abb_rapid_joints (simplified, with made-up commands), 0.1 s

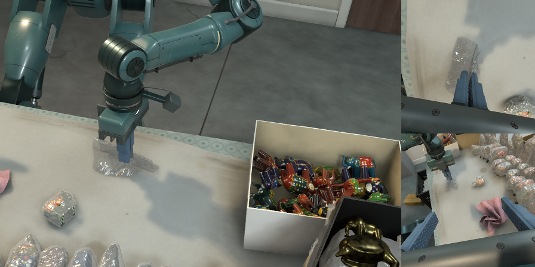R joints 17 32 -14 115 -101 73 -40, 447 -104 202, 27 82 -50, 95 -31 1, 110. L joints 35 37 -44 97 -131 98 117, 456 229 42, 2 0 -100, 98 -21 2, 3. Torso joints 192. Camera 1125 401 699, -75 -4 -66, -11 99 6
T_ROB_R: MoveAbsJ [17.4,31.8,-13.7,115.0,-100.9,73.1,-39.7], v10, fine, tool0;
T_ROB_R: g_MoveTo 110.0;
T_ROB_L: MoveAbsJ [35.4,37.2,-44.0,96.7,-130.6,97.5,116.7], v10, fine, tool0;
T_ROB_L: g_MoveTo 3.4;
Set_torso [192.0];

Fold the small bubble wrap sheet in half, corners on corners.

T_ROB_L: MoveAbsJ [32.6,40.4,-42.2,103.5,-132.7,93.0,118.6], v300, fine, tool0;
T_ROB_L: g_MoveTo 2.2;
